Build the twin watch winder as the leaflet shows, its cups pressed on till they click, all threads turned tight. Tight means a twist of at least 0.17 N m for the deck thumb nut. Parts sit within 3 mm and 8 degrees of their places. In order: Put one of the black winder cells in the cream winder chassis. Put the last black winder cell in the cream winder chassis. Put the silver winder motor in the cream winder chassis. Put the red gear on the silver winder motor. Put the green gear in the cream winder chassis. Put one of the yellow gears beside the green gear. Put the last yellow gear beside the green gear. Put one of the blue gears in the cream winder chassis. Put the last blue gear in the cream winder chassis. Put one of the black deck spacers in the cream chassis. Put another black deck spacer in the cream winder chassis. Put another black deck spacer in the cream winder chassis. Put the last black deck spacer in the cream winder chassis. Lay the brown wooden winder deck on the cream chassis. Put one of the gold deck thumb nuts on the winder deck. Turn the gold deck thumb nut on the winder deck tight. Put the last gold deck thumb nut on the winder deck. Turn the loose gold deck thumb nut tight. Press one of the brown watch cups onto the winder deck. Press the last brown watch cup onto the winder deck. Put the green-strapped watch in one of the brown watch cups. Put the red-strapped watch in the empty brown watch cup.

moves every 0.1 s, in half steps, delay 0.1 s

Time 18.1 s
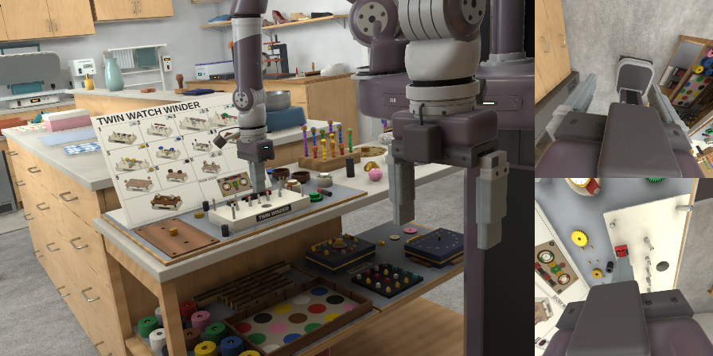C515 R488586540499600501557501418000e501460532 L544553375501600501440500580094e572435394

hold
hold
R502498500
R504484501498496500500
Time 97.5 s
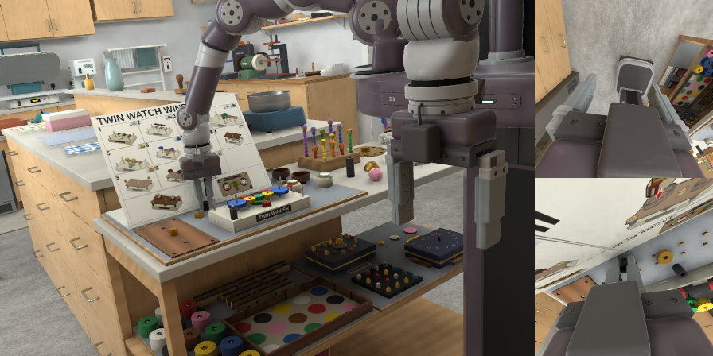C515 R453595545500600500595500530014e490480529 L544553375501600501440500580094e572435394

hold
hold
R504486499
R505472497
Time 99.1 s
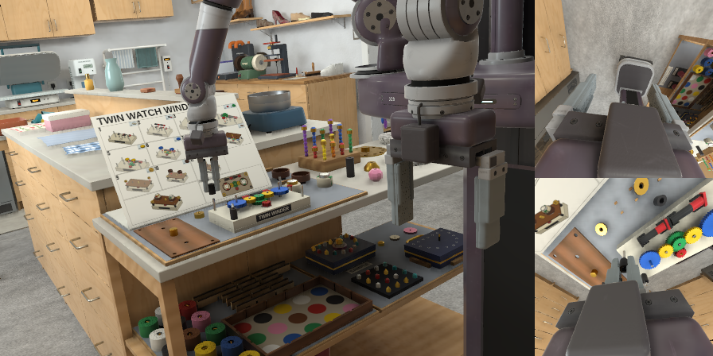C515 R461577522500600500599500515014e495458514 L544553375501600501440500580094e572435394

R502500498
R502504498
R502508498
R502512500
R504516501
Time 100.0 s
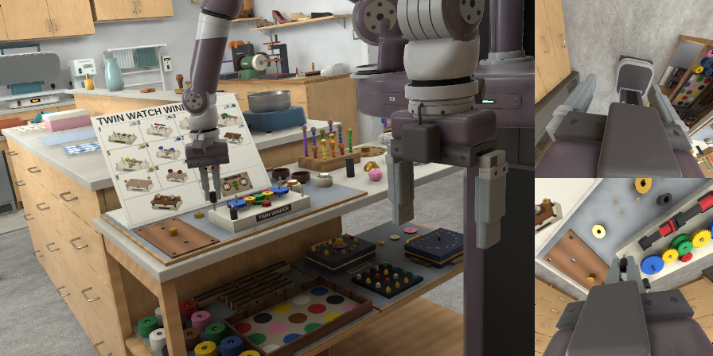C515 R461583522500600501599500515014e493463514 L544553375501600501440500580094e572435394

R502518498
R502512498
R502506498
hold
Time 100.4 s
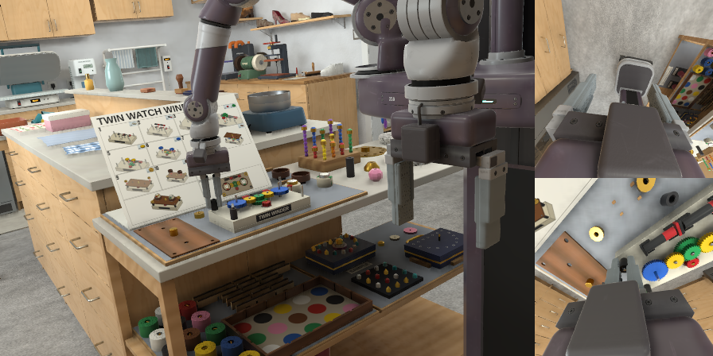C515 R461587522500600501599500515014e491467515 L544553375501600501440500580094e572435394

hold
hold
R502498498500500500510
R502498498500500500507
hold
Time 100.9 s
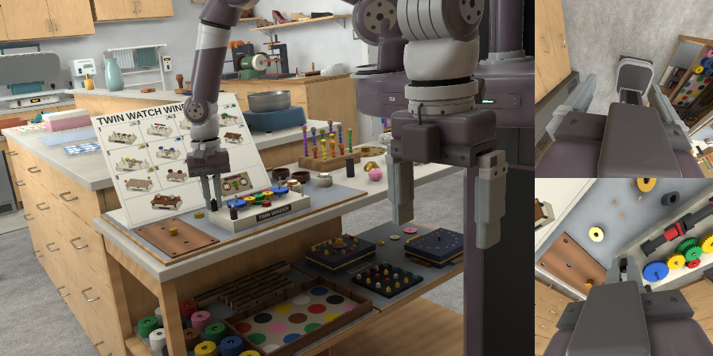C515 R461588522500600501599500515019e491467515 L544553375501600501440500580094e572435394

hold
R502492500
R504480501
R504462501
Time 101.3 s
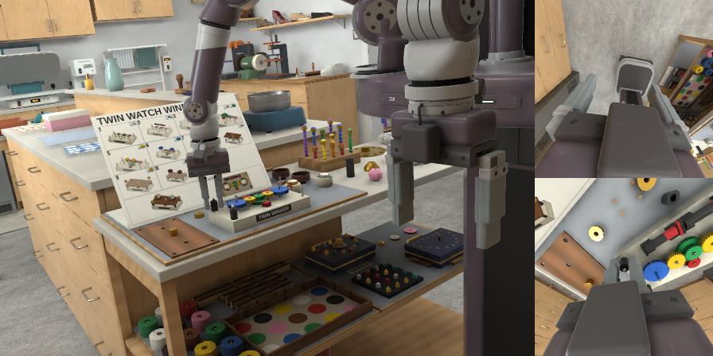C515 R461587522500600501599500515021e492465515 L544553375501600501440500580094e573435394

R502442500
R512450512498494500505
R531478537498484500500
R544500557500476498500
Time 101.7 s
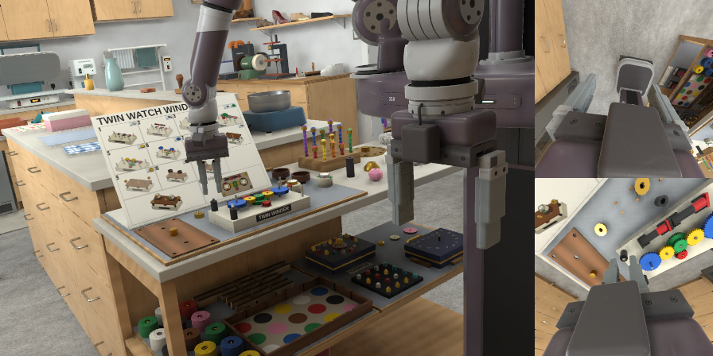C515 R462578523500600500599500517023e495458515 L544553375501600501440500580094e572435394

R546514561500474498500
R546522561500474500500
R546526559500474500500
R539524548502476500500
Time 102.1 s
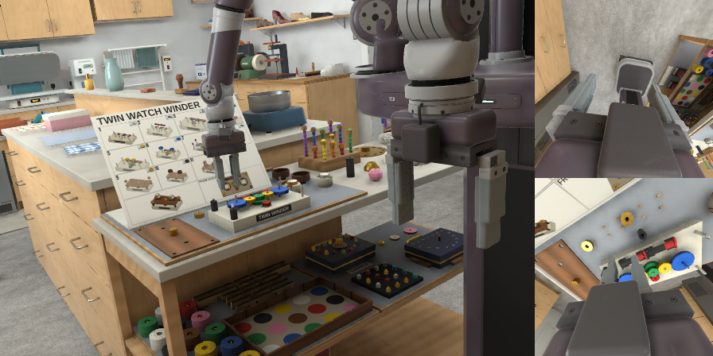C515 R473581538500600499593500538026e499460527 L544553375501600501440500580094e572435394

R531524537502482500500
R521518523502488500500
hold
hold
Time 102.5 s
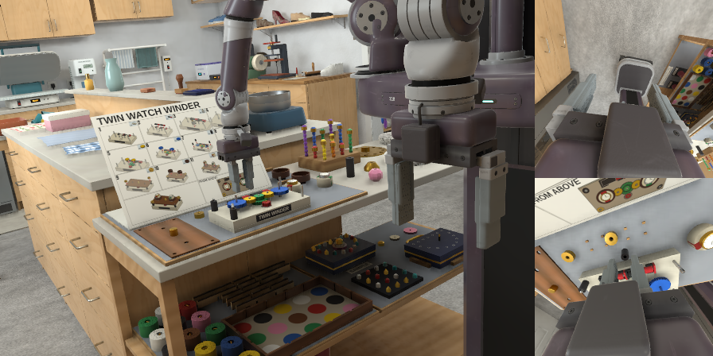C515 R478586545500600500587500549026e501463532 L544553375501600501440500580094e572435394

hold
hold
R502506500
R502514500
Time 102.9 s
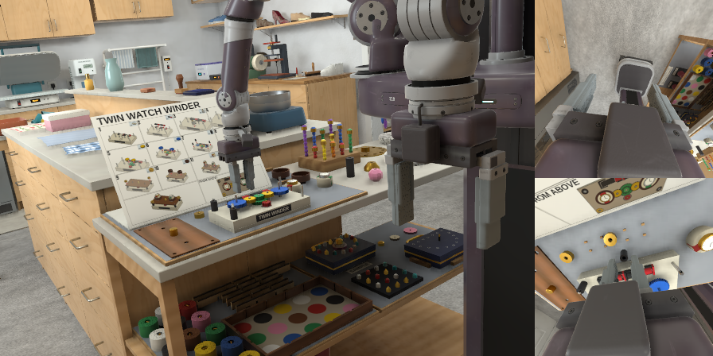C515 R478586544500600500587500549026e500464532 L544553375501600501440500580094e572435394

R502520500
R502524500
R502524498
R502520498
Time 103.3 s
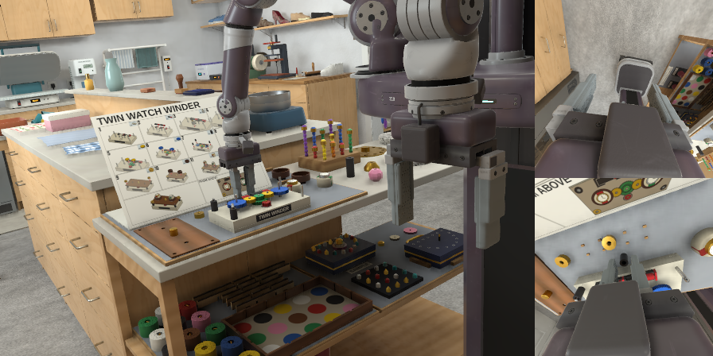C515 R478591545500600500587500549026e499467533 L544553375501600501440500580094e572435394

R502512500
R502506500
hold
hold
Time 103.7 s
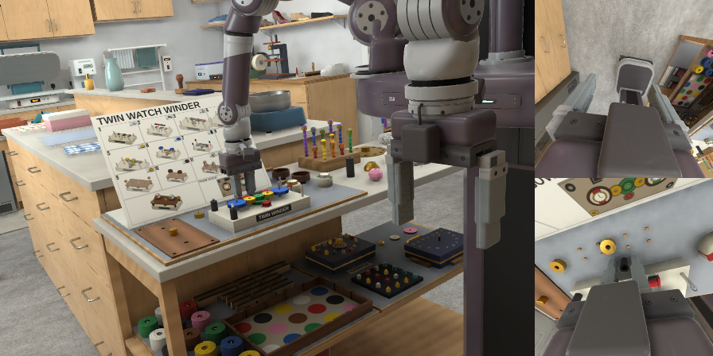C515 R478594545500600500587500549026e498470533 L544553375501600501440500580094e572435394

R502498500500500500474
hold
hold
hold
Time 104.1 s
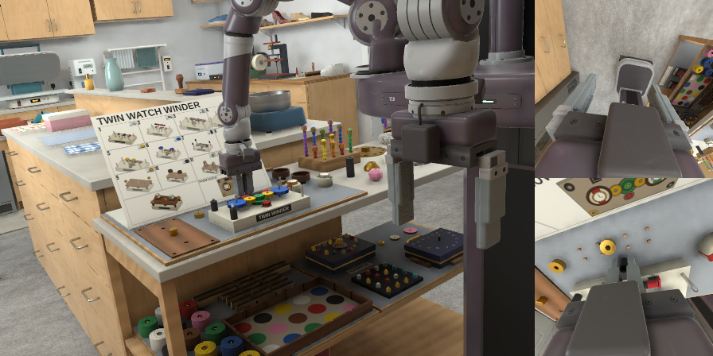C515 R478594545500600500587500549014e498471533 L544553375501600501440500580094e572435394

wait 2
R502486498
R506472501500498500500
R520458505500486500500
R535448507500472500500
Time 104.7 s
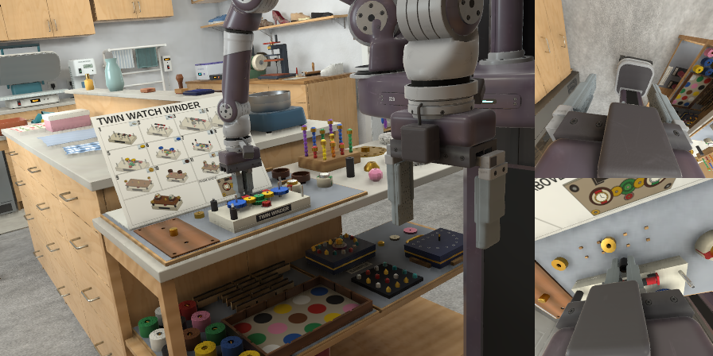C515 R479591545500600500586500550014e500466533 L544553375501600501440500580094e572435394

R555440512500460500500
R570440516498454498500
R576448517498452498500
R572460517500456498500
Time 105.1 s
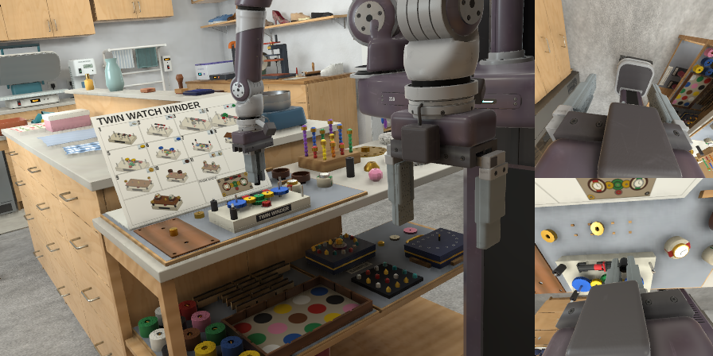C515 R489580547499600500570500571014e508456534 L544553375501600501440500580094e572435394

R557484514500466498500
R539502508500476498500
R520506503500486500500
hold
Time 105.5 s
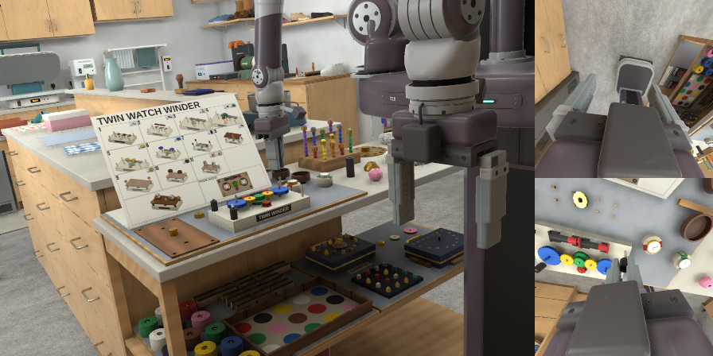C515 R501575550500600500549500587014e515450537 L544553375501600501440500580094e572435394

hold
R502498500
hold
R504500499
R502504498
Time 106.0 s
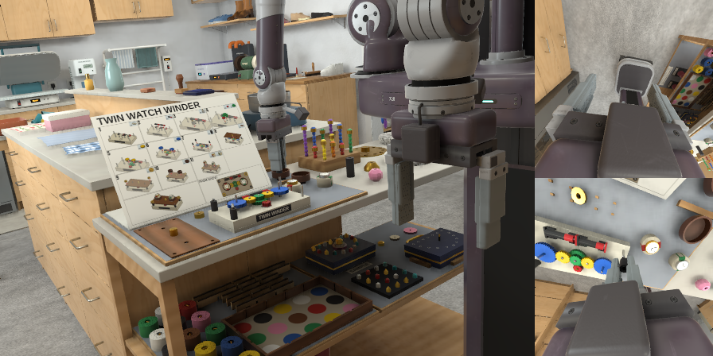C515 R501576550500600500547500588014e516451538 L544553375501600501440500580094e572435394

R502510498
R502514498
R502518498
R502522500
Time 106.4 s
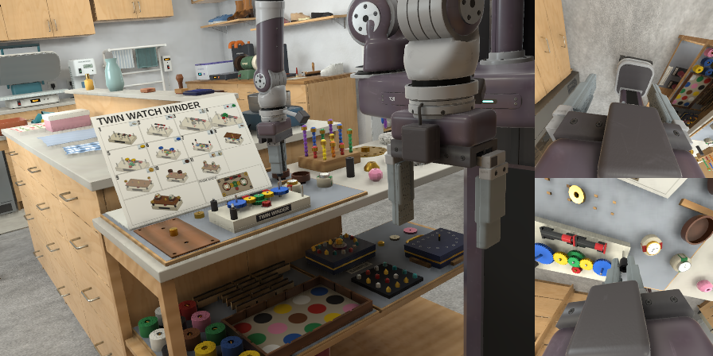C515 R502579550500600499547500588014e514454539 L544553375501600501440500580094e572435394

R502524500
R502524498
R502524500
R504522501
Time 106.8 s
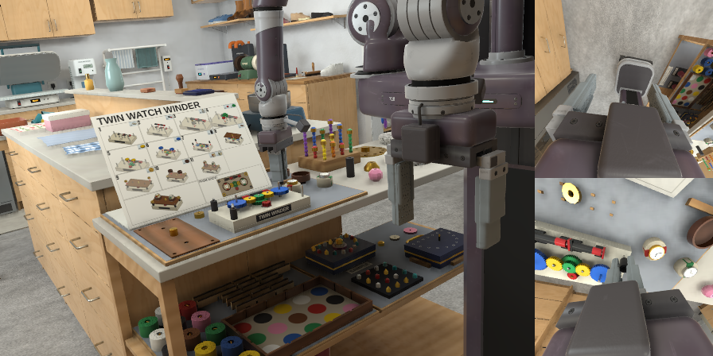C515 R501584550500600500547500588014e512459541 L544553375501600501440500580094e572435394

R502514500
R502506500
hold
hold
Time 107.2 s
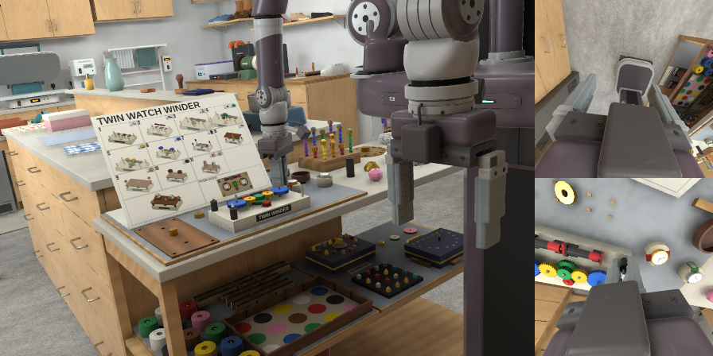C515 R502587550500600499547500588014e512461541 L544553375501600501440500580094e572435394

R504500499500500500510
R504500499500500500507
hold
R502498500
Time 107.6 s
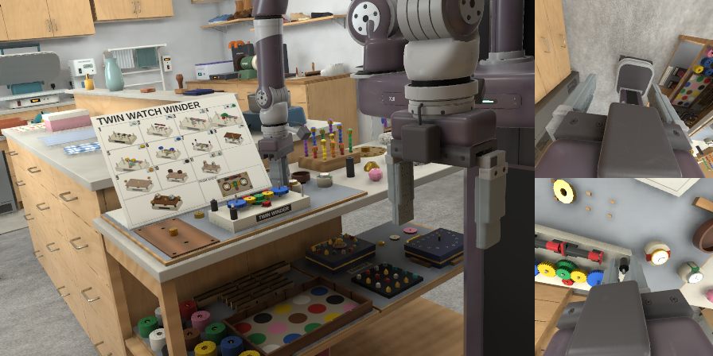C515 R502588550500600499547500588021e512461541 L544553375501600501440500580094e572435394

R502490500
R502480500
R502466502
R501450506500502500500
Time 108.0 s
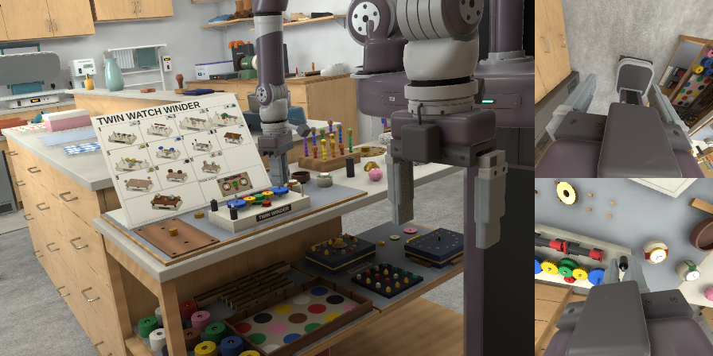C515 R502584550500600500547500588021e513458540 L544553375501600501440500580094e572435394

R513450524500508500505
R532468555500518500500
R544482575500524498500
R544486583500526498500
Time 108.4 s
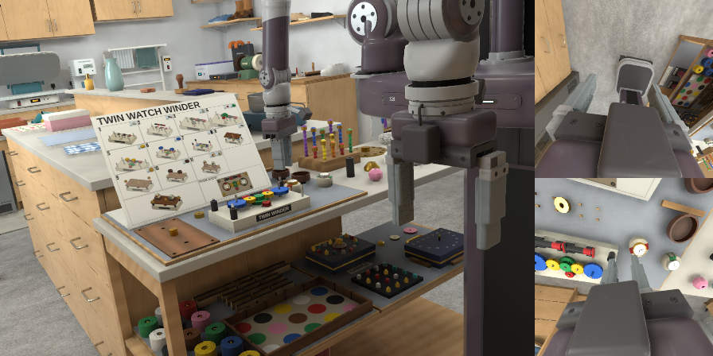C515 R506576559500600500555500583026e519452542 L544553375501600501440500580094e572435394

R540486587500522500500
R529486589502518500500
R517490591502514498500
R503492593502510498500
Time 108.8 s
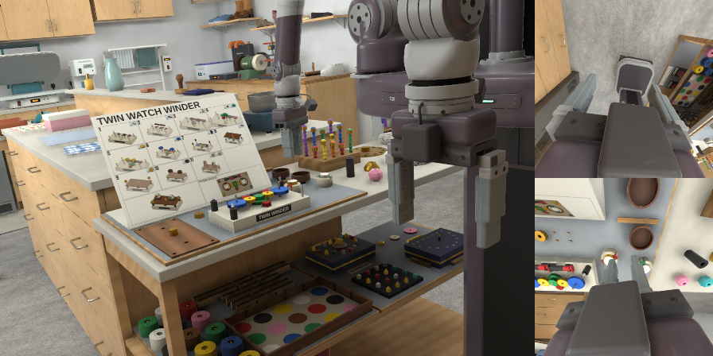C515 R513573580500600500568500573026e528453553 L544553375501600501440500580094e572435394

R487496591
R475498589
R465500586502496500500
R456504581502494500500
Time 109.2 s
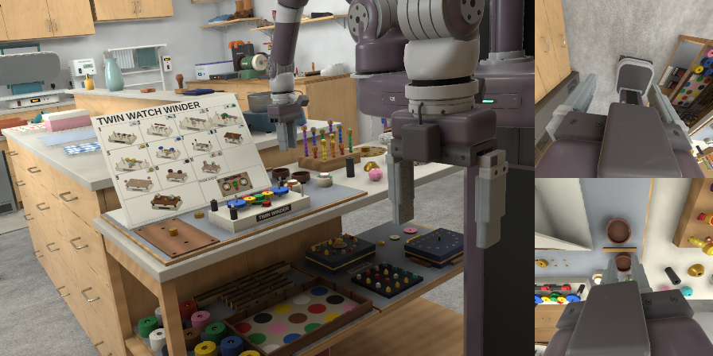C515 R508573600500600500569500573026e527461561 L544553375501600501440500580094e572435394

R445508575505492505500
R435512571512488514500
R428516564517488521500
R423520556521486525500
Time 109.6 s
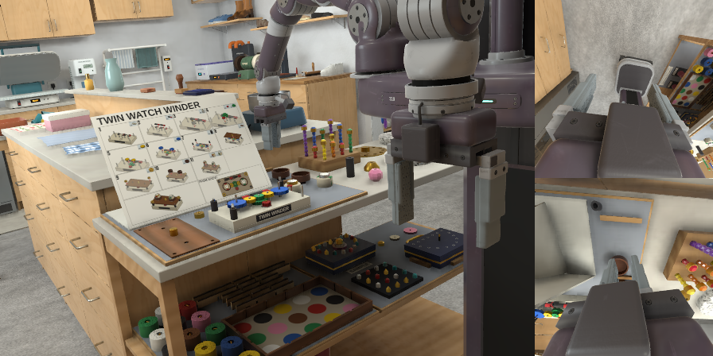C515 R496576614494600504564500577026e524471565 L544553375501600501440500580094e572435394

R419528543521486525500
R421536527519486525500
R434536511517486525500
R454530495514488518500
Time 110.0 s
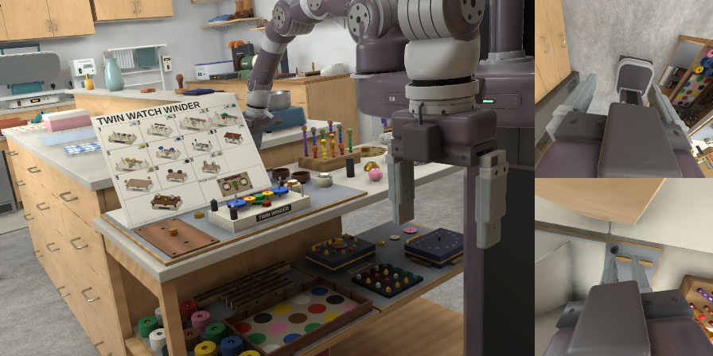C515 R478583623474595517555500584026e520485566 L544553375501600501440500580094e572435394

R473520490510492512500
hold
R498500498
R500500498500500502500
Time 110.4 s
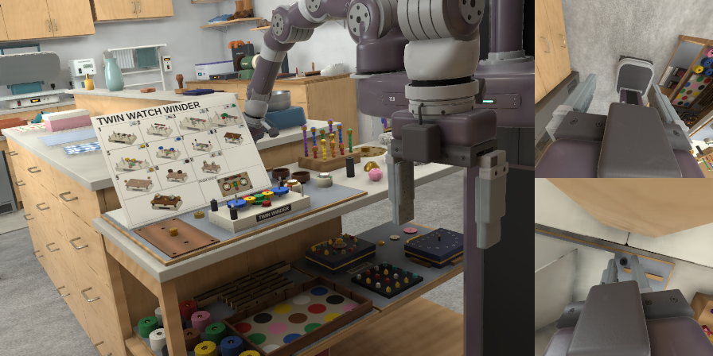C515 R475586621469593520552499586026e520487565 L544553375501600501440500580094e572435394

hold
R502498498
hold
R502502498
R501510496
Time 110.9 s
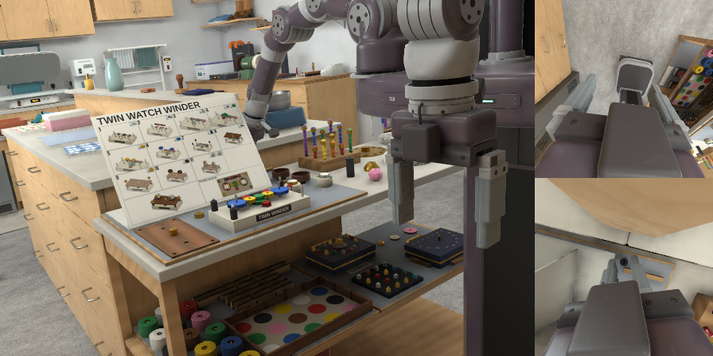C515 R474586621468593520552500586026e520487565 L544553375501600501440500580094e572435394

R499514496
R500516498
R500516500
R502518498
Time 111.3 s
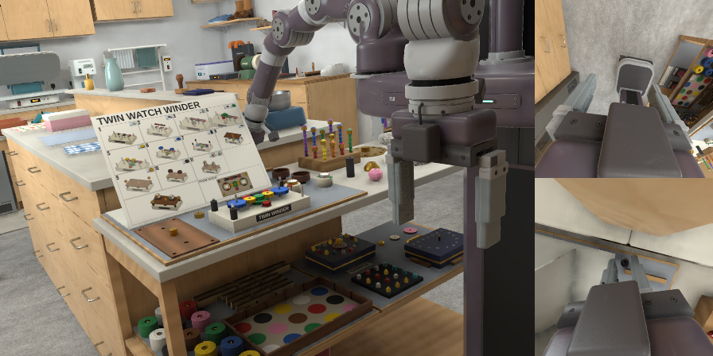C515 R474590621468593520552500586026e519490565 L544553375501600501440500580094e572435394

R502514498
R502508500
R500502500
R502500498
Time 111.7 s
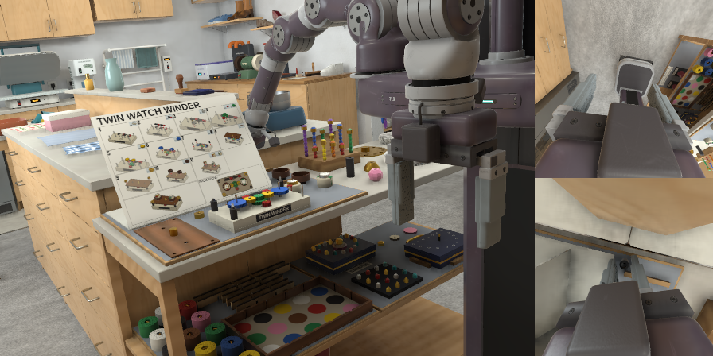C515 R474593621468593520552500586026e519493565 L544553375501600501440500580094e572435394

hold
hold
R502498498500500500474
hold
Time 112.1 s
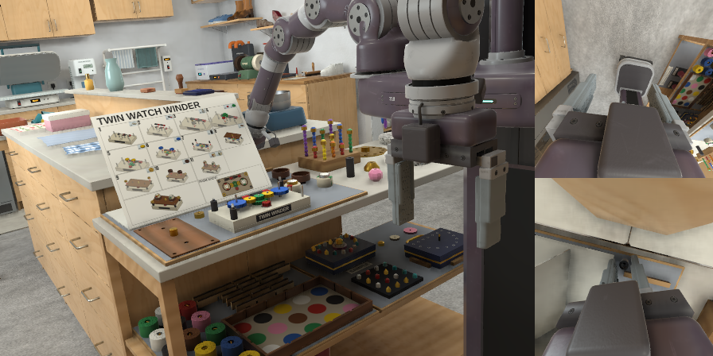C515 R474593621468593520552500586026e519493565 L544553375501600501440500580094e572435394

hold
hold
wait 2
R500488498
R500478498
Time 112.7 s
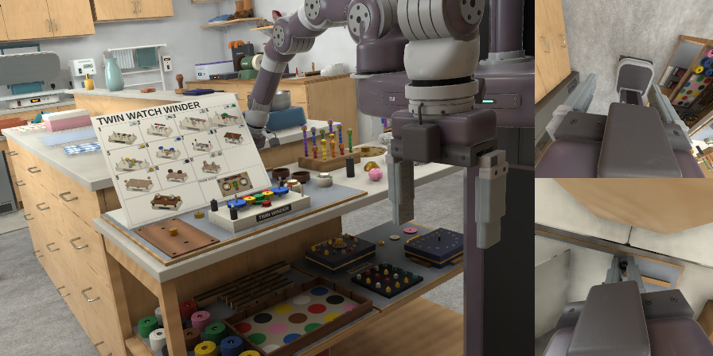C515 R474593621468593520552500586014e519493565 L544553375501600501440500580094e572435394

R502472498
R502470498
R502466500
R502462500
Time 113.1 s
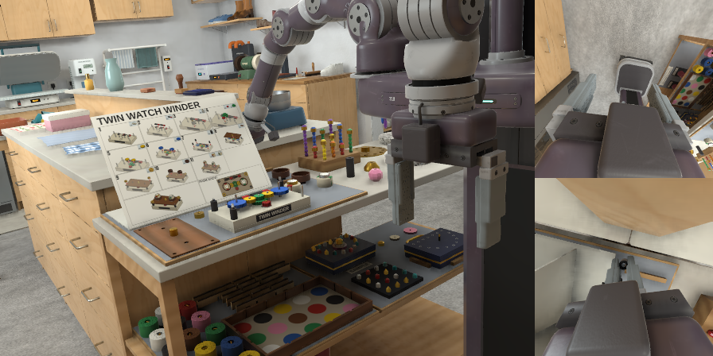C515 R474587621468593520552499586014e519487565 L544553375501600501440500580094e572435394

R502458498
R502454500
R509454507498508500500
R520454517500522500500
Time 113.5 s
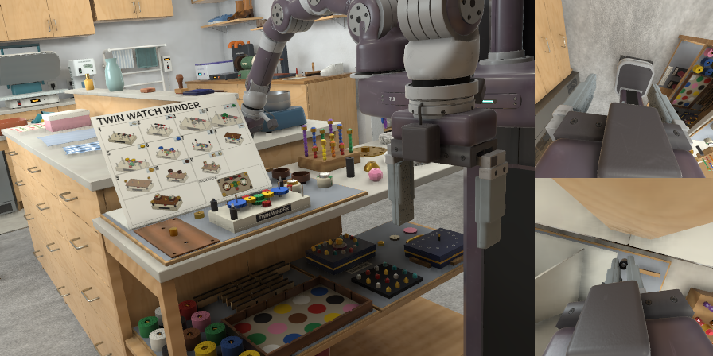C515 R475577622469593520554500584014e520479564 L544553375501600501440500580094e572435394

R537452524500538500500
R552450520500548500500
R559456496500550500500
R559462472500546500500
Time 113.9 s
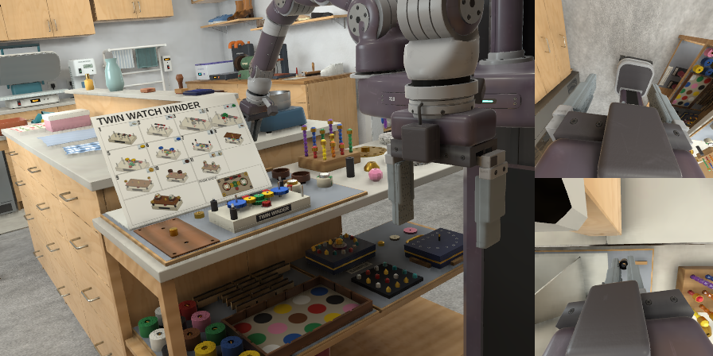C515 R485567625476593530578500562014e523467562 L544553375501600500440500580094e572435394

R554472451500532500500
R545482438498516498500
R538490431498506498500
R533494426
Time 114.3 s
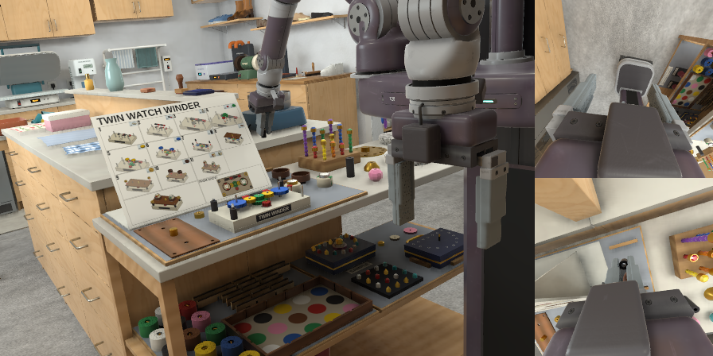C515 R494563613481593533587500549014e527455556 L544553375501600501440500580094e572435394

R531496424498498500500
R529498423498496500500
R527502425500494500500
R525504423500494500500
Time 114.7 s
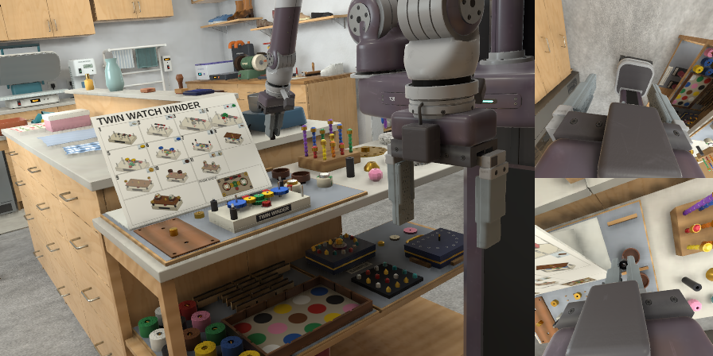C515 R501562596481592533586500551014e529448549 L544553375501600501440500580094e572435394

R523504423498494500500
R521504422498494500500
R521506422498492500500
R521508424498486500500
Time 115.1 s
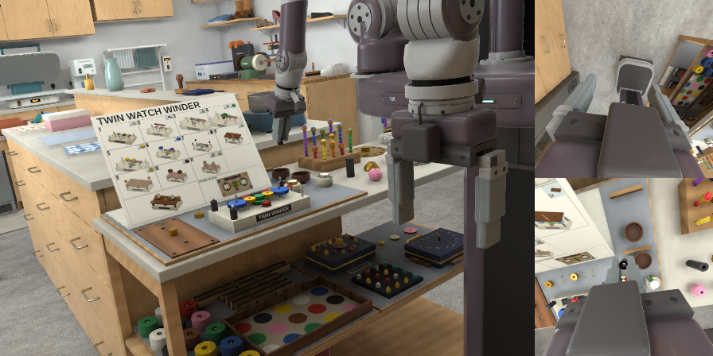C515 R505564580479593532584500555014e530444542 L544553375501600500440500580094e572435394

R519508422500468500500
R518510420500450500500
R515510421498440500500
R515512421498436500500
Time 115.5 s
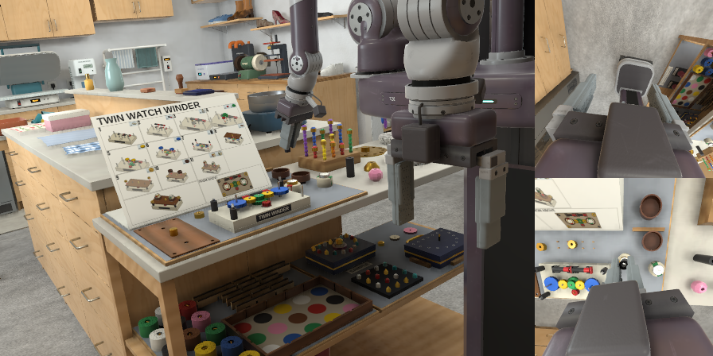C515 R509565564472593525565500576014e531443540 L544553375501600501440500580094e572435394

R517514422500436500500
R517516422500438500500
R514516429500444500500
R513514441500452500500
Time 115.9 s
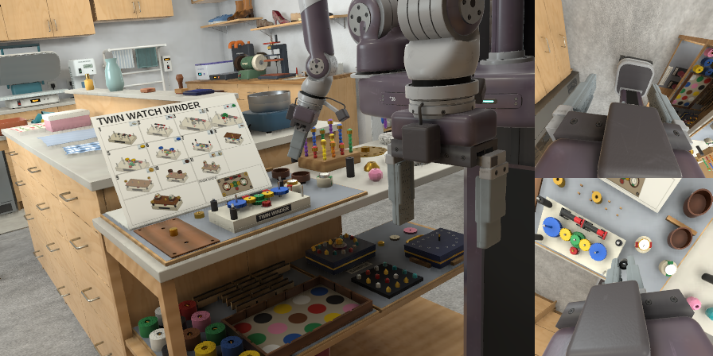C515 R512569546463593508519499598014e534446541 L544553375501600501440500580094e572435394

R511514449498458500500
R511514455498462500500e486518530 Le502500500
R507514463500466500500
R506516471500470500500
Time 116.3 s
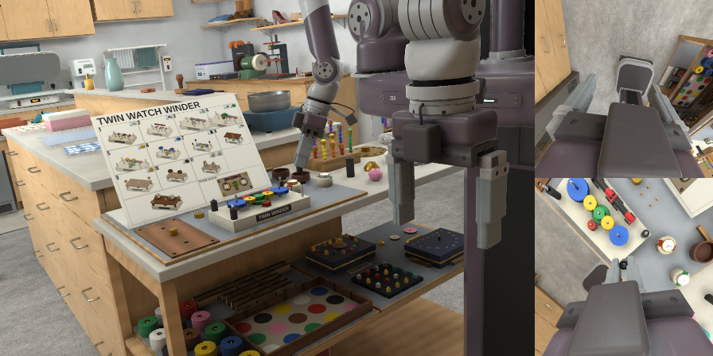C515 R514572536463593497493500600014e532449544 L544553375501600501440500580094e573435394

R505516477500476500500
R505514482500484500500
R503510490500490500500
hold
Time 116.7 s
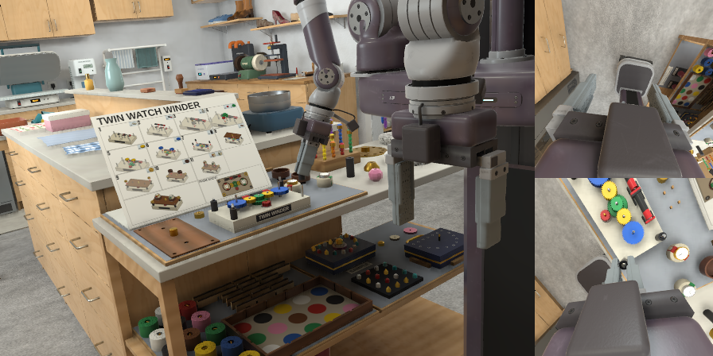C515 R514576532464593491476500597014e531453546 L544553375501600501440500580094e573435394

hold
hold
R498500500
R496504499
R498508498
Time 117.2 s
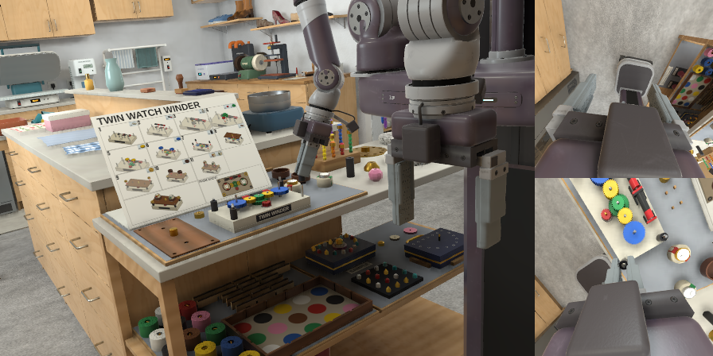C515 R514576532464593491476500597014e530454547 L544553375501600501440500580094e573435394

R500514498
R502518498
R502518500
R502518500
